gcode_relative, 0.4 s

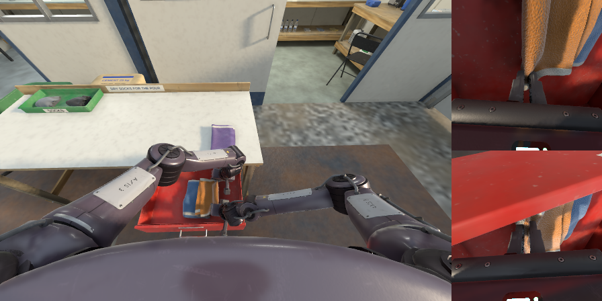R 329 43 735, 33 35 -87, -1 93 37, 8. L 480 46 734, 17 34 -92, -1 94 35, 8. Base. Head 0 54. Camera 128 -1 1508, 58 0 -81, 0 -100 0

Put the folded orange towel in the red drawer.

T1 G91 G1 X1.0 Y-6.4 Z-8.0 A-0.7 B-0.2 C0.1 S5.4
T2 G91 G1 X1.2 Y-7.3 Z-8.0 A0.0 B0.0 C0.0 S6.7
